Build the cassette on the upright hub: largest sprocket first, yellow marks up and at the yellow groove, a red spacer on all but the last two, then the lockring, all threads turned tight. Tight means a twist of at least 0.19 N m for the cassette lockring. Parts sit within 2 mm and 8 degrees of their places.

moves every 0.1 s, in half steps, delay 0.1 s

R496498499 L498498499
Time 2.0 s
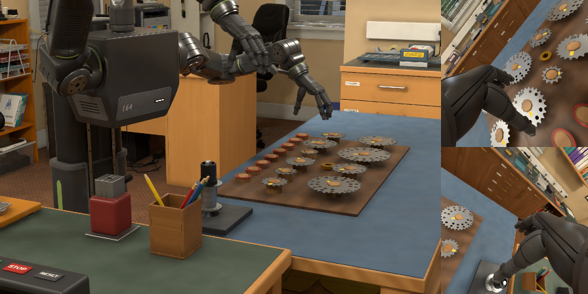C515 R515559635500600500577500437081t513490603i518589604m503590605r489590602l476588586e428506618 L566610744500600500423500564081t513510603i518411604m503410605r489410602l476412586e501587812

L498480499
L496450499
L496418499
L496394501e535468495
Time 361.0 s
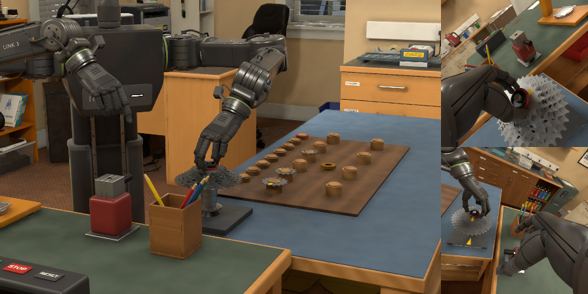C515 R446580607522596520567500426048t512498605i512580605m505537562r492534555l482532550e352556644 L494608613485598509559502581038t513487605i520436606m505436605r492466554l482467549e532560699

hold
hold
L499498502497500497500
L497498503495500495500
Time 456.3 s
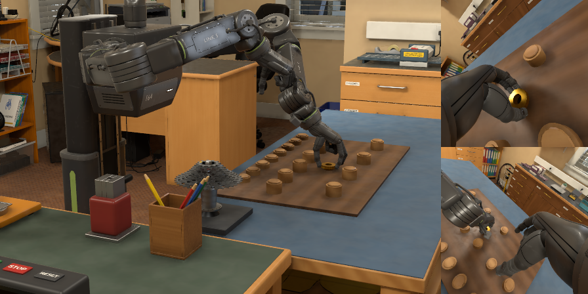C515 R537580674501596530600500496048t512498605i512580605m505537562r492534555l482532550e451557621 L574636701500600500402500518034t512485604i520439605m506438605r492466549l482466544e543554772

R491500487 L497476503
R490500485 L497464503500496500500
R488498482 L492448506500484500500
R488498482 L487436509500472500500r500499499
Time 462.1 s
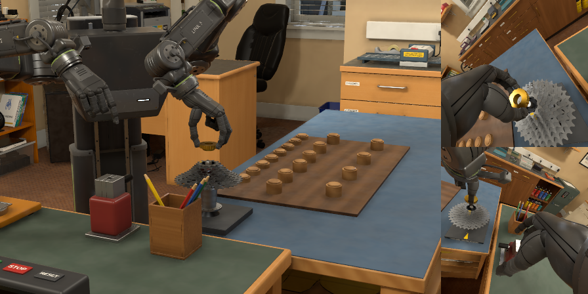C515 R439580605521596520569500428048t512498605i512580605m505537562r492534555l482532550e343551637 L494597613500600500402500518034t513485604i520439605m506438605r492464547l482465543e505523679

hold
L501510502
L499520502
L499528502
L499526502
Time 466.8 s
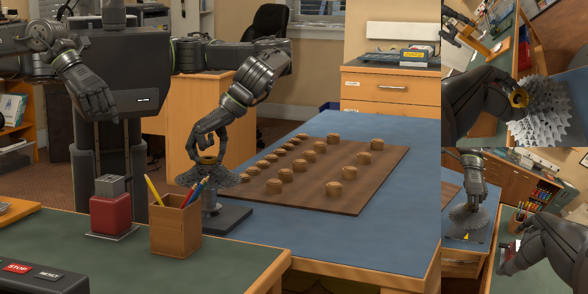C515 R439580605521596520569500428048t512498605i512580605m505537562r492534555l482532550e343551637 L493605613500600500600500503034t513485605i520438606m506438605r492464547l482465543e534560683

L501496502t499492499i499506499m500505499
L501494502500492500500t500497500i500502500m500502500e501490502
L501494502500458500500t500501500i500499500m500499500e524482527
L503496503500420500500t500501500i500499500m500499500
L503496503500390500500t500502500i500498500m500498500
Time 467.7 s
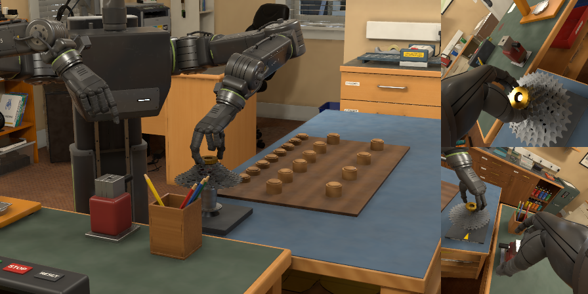C515 R439580605521596520569500428048t512498605i512580605m505537562r492534555l482532550e343551637 L494605613502600501562498578047t513490605i520431606m506431605r492465548l481465543e542547695

L495496505497372503500i500499500r500501503l501503504e463416498
L496496505495372503500r500500502l501502505
L498496501496368501500r500500502l500500503
L500496500494366500500l500500502e433462449
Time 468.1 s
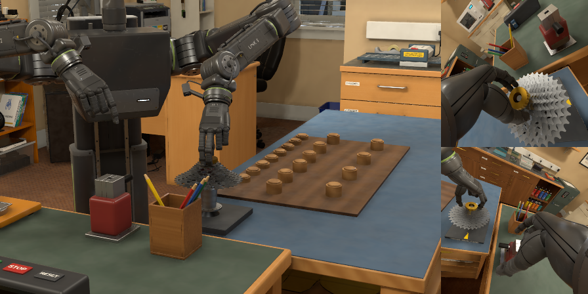C515 R439580605521596520569500428048t512498605i512580605m505537562r492534555l482532550e343551637 L494605614500600502497498600049t513492605i520430606m506430605r492466552l482467548e536535694

L501494498494366498500r500500502
L498496499497366497500r500500502l500500501e405470431
L498496501499366498500e393474429
L497496503499364498500r500500502e380474432
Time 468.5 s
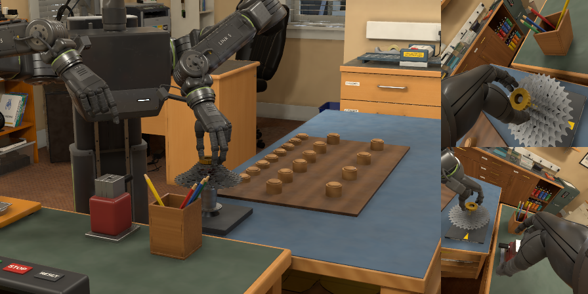C515 R439580605521596520569500428048t512498605i512580605m505537562r492534555l482532550e343551637 L494605613498600501438499578049t513492605i520430606m506430605r492466554l482467549e527531687

L499496504499370498500e380484438
L497496503499402496500
L497496503501442498500
L499498504501474498500
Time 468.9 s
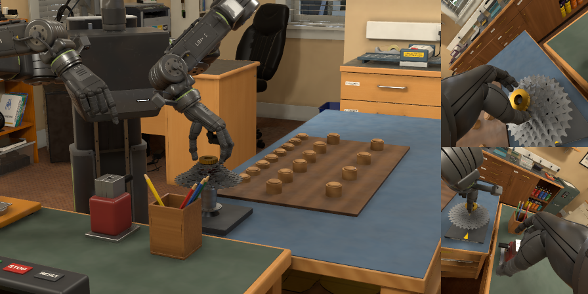C515 R439580605521596520569500428048t512498605i512580605m505537562r492534555l482532550e343551637 L493605613499600500403499526049t513492605i520430606m506430605r492466555l482467550e510528678

hold
hold
hold
Lt500499500m500503500e492496498
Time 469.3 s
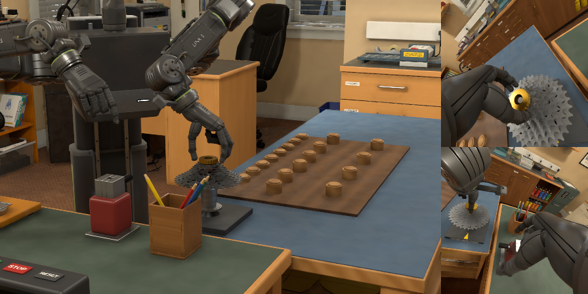C515 R439580605521596520569500428048t512498605i512580605m505537562r492534555l482532550e343551637 L494605613500600500402500519049t513492605i520430606m506430605r492466555l482467550e507528676

Lt500493500i500506500m500505500
L499498504t500490500i500510500m500505500
Lt500494500m500505500
Lt500496500m500506500
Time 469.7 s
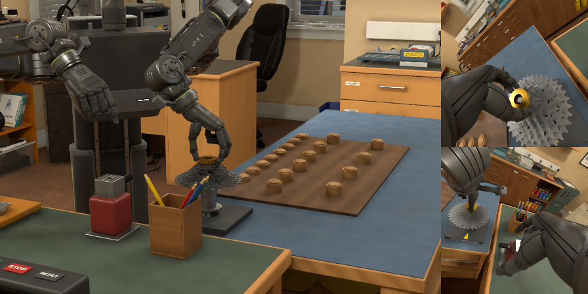C515 R439580605521596520569500428048t512498605i512580605m505537562r492534555l482532550e343551637 L493605613500600500402500519037t513485605i520436606m506435605r492466555l482467550e506527676

L501498502500508500500t500498499i500503499m500502499
L501498502500540500500t500493499i499505499m500502499r500500499l501500499e518488517
L501498502500578500500t501488497i499507498m499504498r500500497l501500498
L501498504500610500500t500487498i499508499e580492549
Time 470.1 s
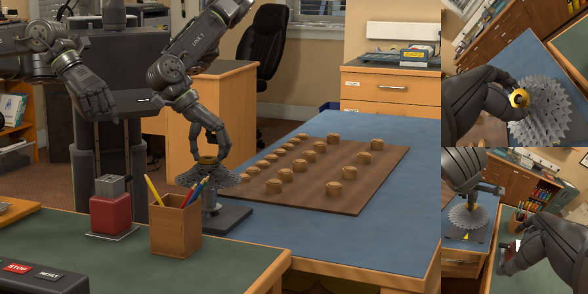C515 R439580605521595520569500428048t512498605i512580605m505537562r492534555l482532550e343551637 L493605613500600500406500535035t513485605i520438605m505437605r492466554l482467549e508526679

L501498504500626500500m500506499l501500498e613522556
L501498504498632501500r500500498l500500498e631548561
L503498505498632501500r500500498
L503498505498634499500r500500498l500500498
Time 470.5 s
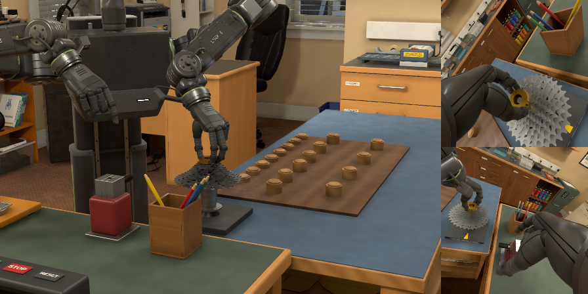C515 R439580605521596520569500428048t512498605i512580605m505537562r492534555l482532550e343551637 L493605613500600501443499582034t514484605i520438606m505437605r492466552l483467547e521528685

L501498504498634499500
L501498504498634499500t498488497r500500498l500499498
L501498502498634501500e562580531
L504498501495634503500
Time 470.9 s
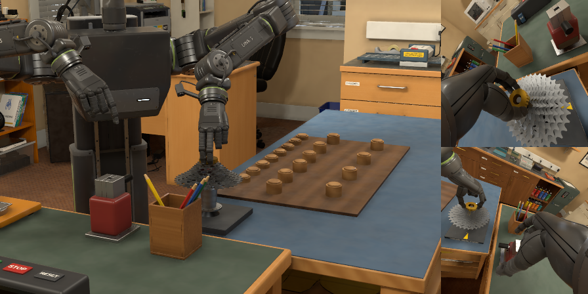C515 R439580605521596520569500428048t512498605i512580605m505537562r492534555l482532550e343551637 L493605613501600502521498598034t513483604i520438606m505436605r492466550l482466544e538538695

L506498502495634503500t499489498r499499498l500499499
L506498502497634503500
L504498501499634504500
L502498501498636506500e461564438
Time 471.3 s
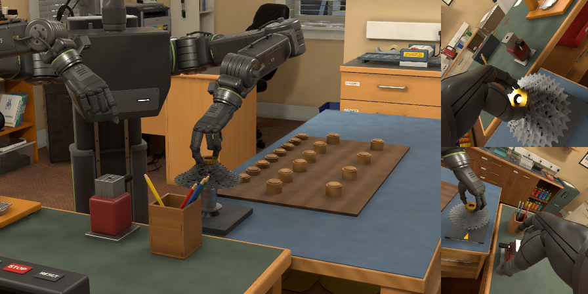C515 R439580605521596520569500428048t512498605i512580605m505537562r492534555l482532550e343551637 L493605613503600501575497566034t514483604i520438606m505436605r491465548l482465543e542550695

L501498502500630506500
L499498502498596506500
hold
Lt496489498i499508498r500499499l500499499
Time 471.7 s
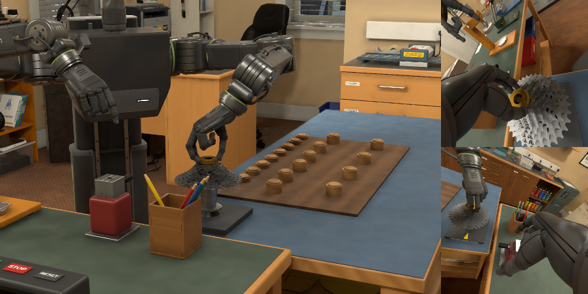C515 R439580605521596520569500428048t512498605i512580605m505537562r492534555l482532550e343551637 L493605613501600499600499509034t514483604i520438606m505437605r491465548l482465543e536559685

hold
hold
L499498502502502501500
hold
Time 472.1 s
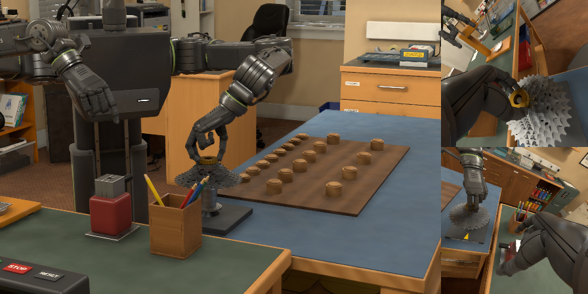C515 R439580605521596520569500428048t512498605i512580605m505537562r492534555l482532550e343551637 L493605613500600499600500503034t513484605i520438605m505437605r491464547l482464542e534560683

hold
hold
Lt498491498i499505499m500504499
L500498500500492500500t499497500i500502500m500502500
L500498500500458500500t500501500i500499500m500499500e522488525
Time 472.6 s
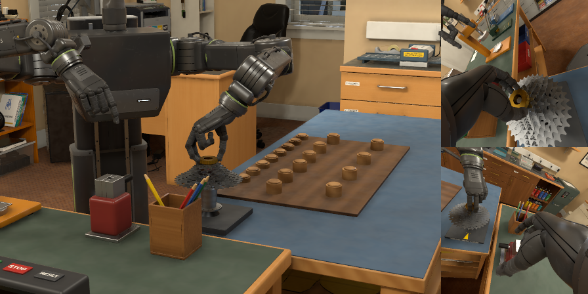C515 R439580605521596520569500428048t512498605i512580605m505537562r492534555l482532550e343551637 L493605613500600500600500503034t513484605i520438605m505437605r491464547l482464542e534560683

L502498501500420500500t500501500i500499500
L501498502500390500500t500501500i500498500m500498500e549456565
L501498504499376502500t500502500i500498500m500497500
L499496504497370503500t500505500i500494500m500494500r500500501l500501501
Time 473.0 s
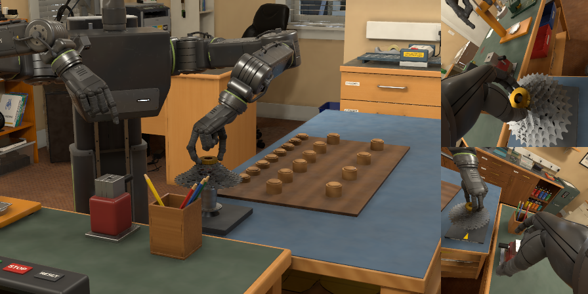C515 R439580605521596520569500428048t512498605i512580605m505537562r492534555l482532550e343551637 L494605613502600500590498543038t512486605i521436606m505435606r491464547l482464542e539556689

L499496504497368503500t500505500i499494500r500502503l501503502e496398536
L496496505496370505500m500497500r500501505l501503504e476398518
L496496505497372503500i499499500r500501503l500500504e465416499
L497496503495370503500r500500502l500500503
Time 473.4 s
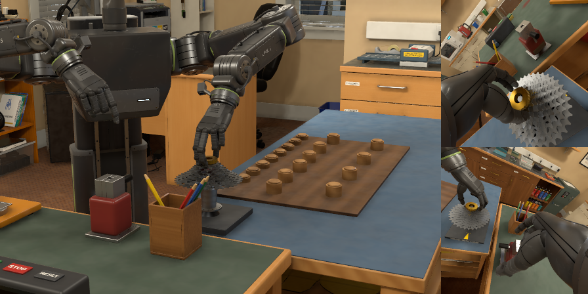C515 R439580605521596520569500428048t512498605i512580605m505537562r492534555l482532550e343551637 L494605613501600502539498592048t512491605i520430606m505430606r492466551l482467545e541542696

L498496499496368501500r500500502l500501502
L501496498494366500500l501501502e431462448
L501496498494364498500r500500502
L500496500497364497500r500500502e405470431
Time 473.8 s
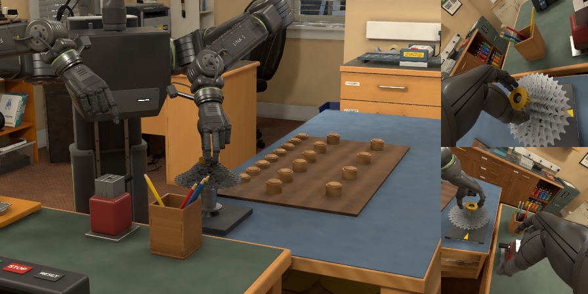C515 R439580605521596520569500428048t512498605i512580605m505537562r492534555l482532550e343551637 L493605613498600501461498592049t512491605i520430606m505430606r492466553l482468549e530533690

L500496500499364498500l500500501e391472429
L499496502499366496500r500500502l500500501e382476432
L499496504499370496500e380484438
L497496503499402496500
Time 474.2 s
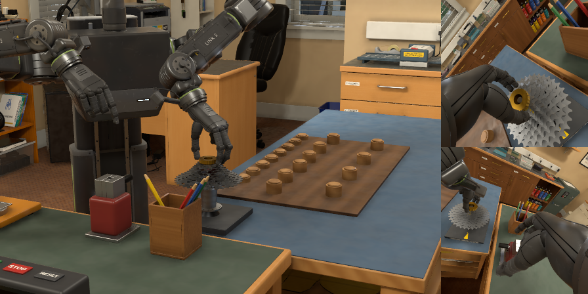C515 R439580605521596520569500428048t512498605i512580605m505537562r492534555l482532550e343551637 L494605613498600500414499551049t512491605i520430606m505430606r492466555l482468550e518529682

L497496503501442498500
hold
hold
hold
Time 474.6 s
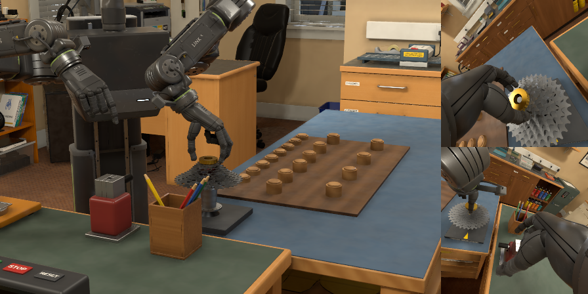C515 R439580605521596520569500428048t512498605i512580605m505537562r492534555l482532550e343551637 L493605613500600500402500520049t512491605i520430606m505430606r492466556l482467550e508528677

hold
Lt500498500i500501500m500503500e490496499
Lt500493500i500507500m500505500
Lt500490500i500510500m500505500
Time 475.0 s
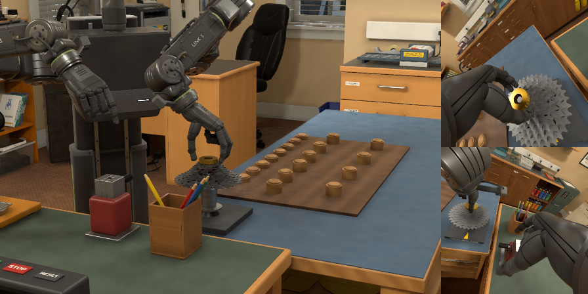C515 R439580605521596520569500428048t512498605i512580605m505537562r492534555l482532550e343551637 L493605613500600500402500519047t513490605i520431606m505431606r492466556l482467550e507528676

L503498505t500496500i500505500m500506500
Lt500496500i500502500m500506500
L503498503500508500500t500498499i500503499m500501499
L501498502500540500500t500492499i500505499m500502499r500500499l500500499e517486515
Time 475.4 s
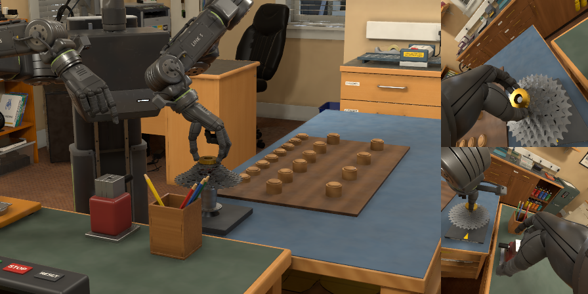C515 R439580605521596520569500428048t512498605i512580605m505537562r492534555l482532550e343551637 L493605613500600500402500519037t513486605i520436606m506437606r492466556l482467550e506527677

L501498502500578500500t500490498i500506499r500500497l501500498
L501498504498608499500m500503499e579492546
L501500504498624499500t500490498m500504499l501500498e613522556
L501498504498632499500t500489498i499506499r500500498l501500498e630548562
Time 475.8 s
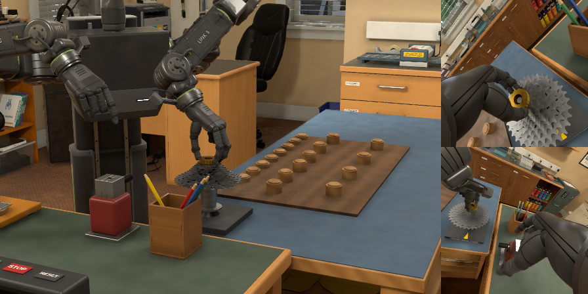C515 R439580605522596520569500428048t512498605i512580605m505537562r492534555l482532550e343551637 L493605613500600500417500556035t513485605i520437605m505437605r492466553l483467548e512525681

L501498504498634499500t500488498i499507499m500505499r500500498
L501498504498634499500t500487498i499508499r500500498l500500498
L501498504498634499500r500500498l500500498
L501498502498634501500r500500498
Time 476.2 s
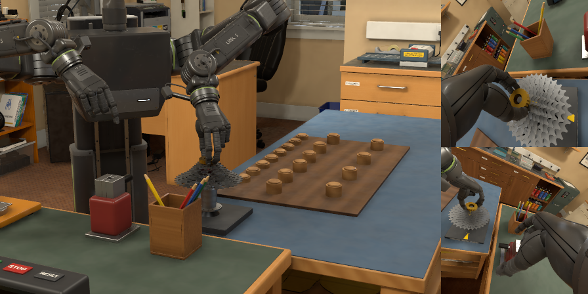C515 R439580605521596520569500428048t512498605i512580605m505537562r492534555l482532550e343551637 L493605613500600501476499597034t513484604i520437606m505437605r492466551l483467546e530532690

L501498502498634501500t500488498r500500498l500499498e563576534
L504498501497634503500
L504498501495634503500
L504498501497634503500t501489498r500499499l500499499
